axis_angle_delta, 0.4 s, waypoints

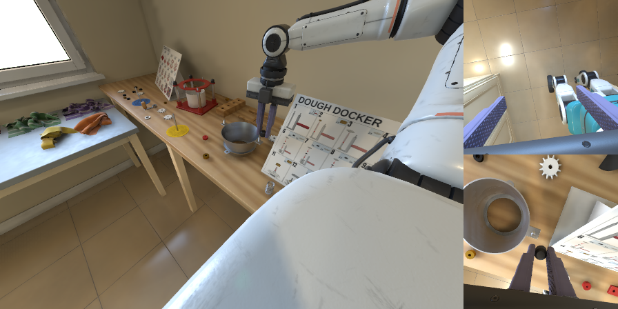R 363 -460 153, -1 1 -100, -98 -22 1, 21. L 257 271 308, 0 0 -100, 0 -100 0, 128. Base. Head -46 43. Camera 128 -59 466, 51 -52 -68, -72 -70 0

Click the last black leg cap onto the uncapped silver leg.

right position: 8.0 -9.8 6.0; rotation: -0.05 -0.04 -1.00 13.4; gripper: 0.0
left position: 0.0 0.0 0.0
base: 0.0 0.0 0.0
head: 0.1 0.0
